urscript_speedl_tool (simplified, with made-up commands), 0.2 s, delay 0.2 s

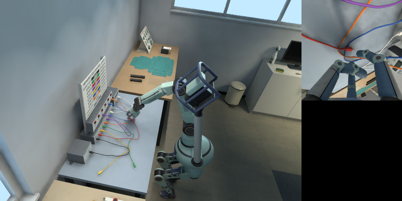R -51 1180 1284, -22 90 37, -47 -43 77, 32, tips 0 27 108, 20 11 147, -20 11 147. Base. Camera 1236, 6 61 79, 100 -10 0

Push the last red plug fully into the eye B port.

speedl(in_tool([0.003, -0.037, 0.048, 0.51, 0.07, -0.14]), a=5)
rq_move(197)
set_thumb([0.000, 0.000, 0.000])
set_index([0.000, 0.000, 0.000])
set_middle([0.000, 0.000, 0.000])
set_base([0.000, 0.000, 0.00])
